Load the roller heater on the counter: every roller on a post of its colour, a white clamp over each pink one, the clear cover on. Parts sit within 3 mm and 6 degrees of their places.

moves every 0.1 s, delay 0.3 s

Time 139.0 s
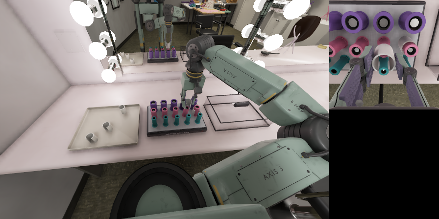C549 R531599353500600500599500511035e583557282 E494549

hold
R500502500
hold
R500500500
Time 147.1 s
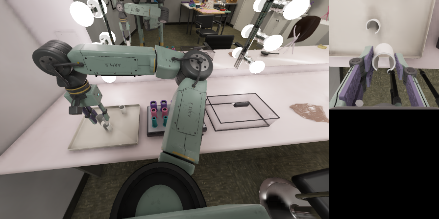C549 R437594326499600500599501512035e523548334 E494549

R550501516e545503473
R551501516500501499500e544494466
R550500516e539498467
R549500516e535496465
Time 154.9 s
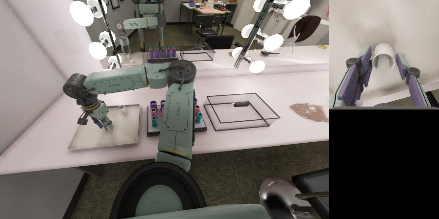C549 R426624334500600500596500471041e516557339 E494549

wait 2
R500494500
R500486500
R500473500
R502461500
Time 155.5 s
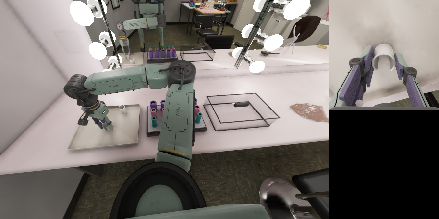C549 R426624334500600500596500471035e516557339 E494549

R510455502500497500500
R520455504500494500500
R532463506500494499500
R542472509500493499500
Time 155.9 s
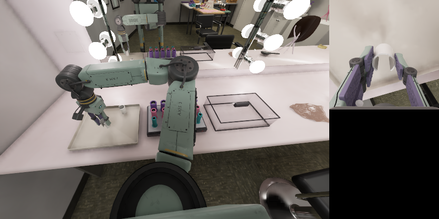C549 R426613334500600500596500471035e517552338 E494549

R548484510500493499500
R551493510499493499500
R553498511499492499500
R554500511500492499500
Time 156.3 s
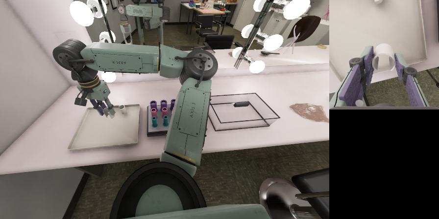C549 R439596337499600501598501481035e529547333 E494549

R553501511500493499500e542512476
R554501511500493500500e542500467
R553501510500493499500e538499466
R552500510500493499500e533498465
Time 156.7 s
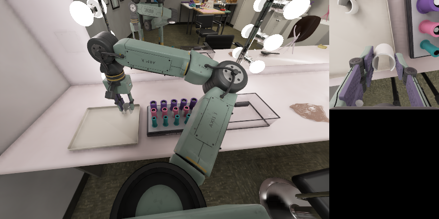C549 R461594341500600500600500492035e548552325 E494549

R551501511500493499500e529497465
R546502510500494499500e524503471
R536505507500495499500e518508479
R524509505500497500500e511502484
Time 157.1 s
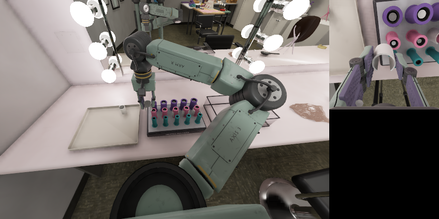C549 R485594346499600500600501503035e566553310 E494549

R512509503e505494488
R504506501e501492493
R500503500e500495497
R500501500
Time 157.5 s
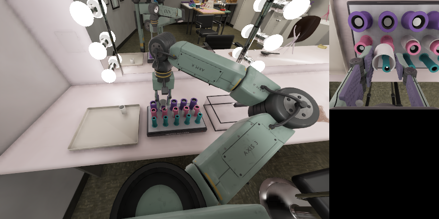C549 R501597350499600500599501510035e574555300 E494549

hold
hold
hold
R499501500
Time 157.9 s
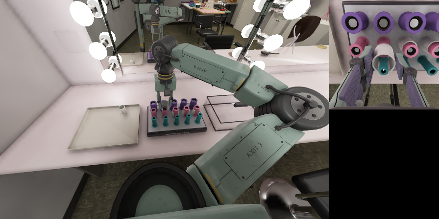C549 R502598350500600500599500510035e574553298 E494549

R499502500
R500504500
R500505500
R500505500
R500505500
hold
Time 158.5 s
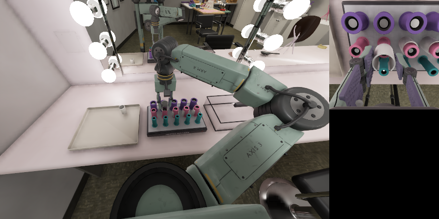C549 R502599350500600500599500510035e574553298 E494549

hold
hold
R500504500
R500509500
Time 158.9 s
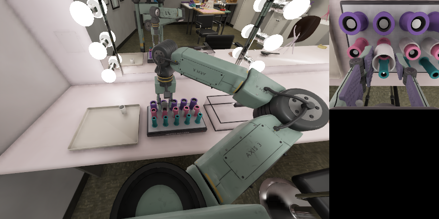C549 R502601350500600500599500510035e575554298 E494549

R500515500
R500519501
R500522501
R500522500
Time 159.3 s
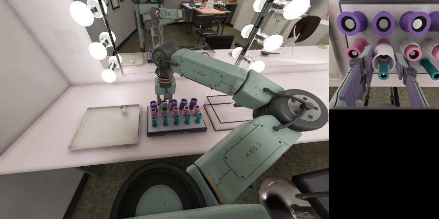C549 R502603350500600500599500510035e575555298 E494549

R500517499
R500511500500499500510
R500505500500500500507
R500501500500500500500
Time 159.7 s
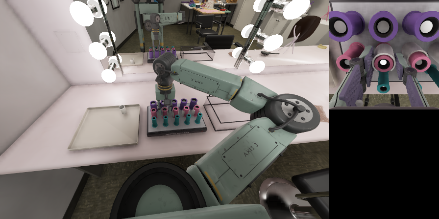C549 R502612350500600500599500510035e576559299 E494549

hold
hold
hold
R500494500
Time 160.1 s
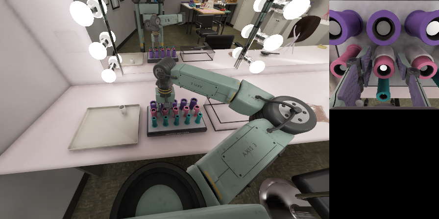C549 R502615350500600500599500511043e576561299 E494549

R500486500
R500475500
R497468501500502500500
R482472504500510500500
R465481509500519500500
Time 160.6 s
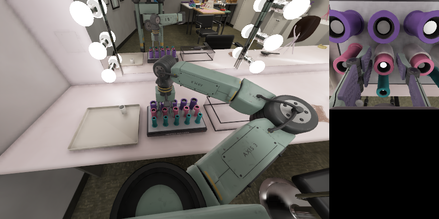C549 R502612350500600500599500511043e576560299 E494549

R454493511500523500500e468476530
R451501512500524500500e464482533
R448505513500525500500e463499538
R447508513500526500500e461504538
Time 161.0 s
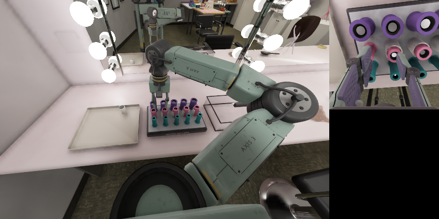C549 R494601352500600500600500495043e570551304 E494549

R449510512500525501500
R448511513501525501500e459504530
R448513513501526501500e456513531
R449515512500525500500
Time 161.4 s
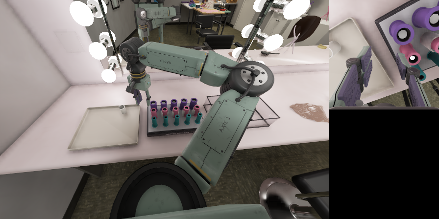C549 R472602357501600499591499459043e553548319 E494549

R454516511501523500500
R462517510501520501500
R476516507501513501500
R490514503501505501500
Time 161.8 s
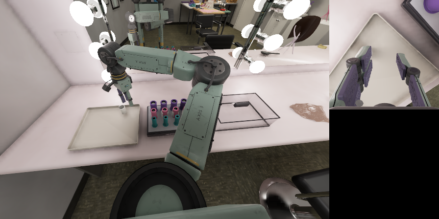C549 R449608362501600499569499428043e533550332 E494549

R497509501
hold
R500500500500500500500
hold
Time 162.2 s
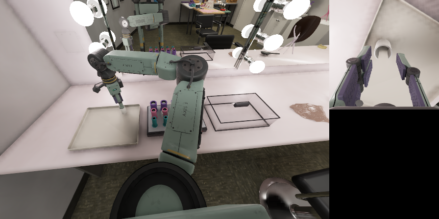C549 R438614365500600500553500415043e523552336 E494549

R500501500
R501505501
R500510501500499500500
R500516500
R500519500500499500500
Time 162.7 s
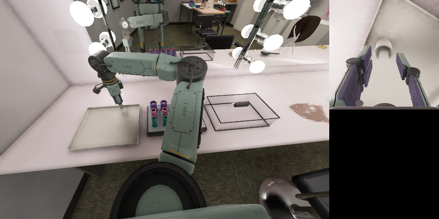C549 R437615365500600500553500415043e523553336 E494549

R500515500
R500509500500499500489
R500505500
hold
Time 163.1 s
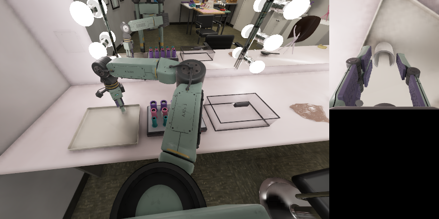C549 R437622365500600500554500416043e523556337 E494549

hold
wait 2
R500500500
R500495500
R500487499
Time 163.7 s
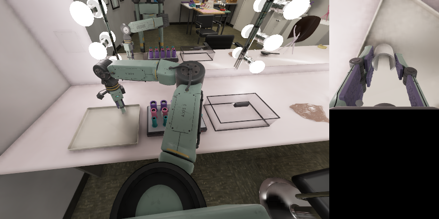C549 R437624365500600500555500416035e523557338 E494549

R500473499
R502462500500499500500
R509455497500490500500
R518454494500480500500
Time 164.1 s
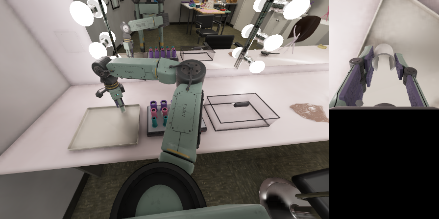C549 R437620365500600500555500416035e523556337 E494549

R530462490500474500500
R540471487499472499500
R546483484499472499500
R548492483499471499500
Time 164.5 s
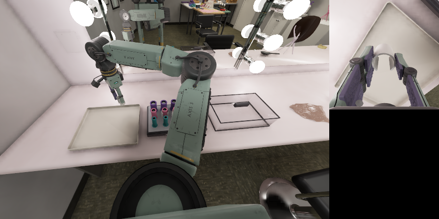C549 R443601363499600501570501429035e527548334 E494549

R551498483500471499500
R551500483500472499500
R549502483499473499500
R544503485499475499500e535504470
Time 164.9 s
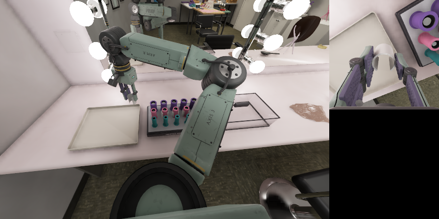C549 R463594357500600501594501465035e544549326 E494549

R534507488499481499500e528499472
R523509491499488500500e518504482
R512509496499494500500
R505507499
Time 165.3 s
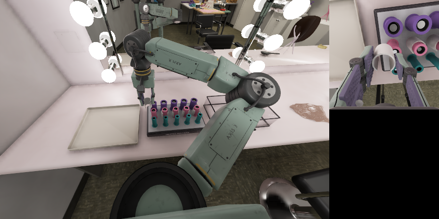C549 R483595350500600501600500503035e562554314 E494549

R501504500
hold
hold
R500500500
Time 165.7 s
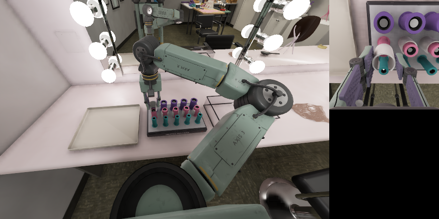C549 R488598348500600500599500511035e567556309 E494549

hold
R500501500500499500500
hold
R500503500
R500504500
R500505500
R500505500
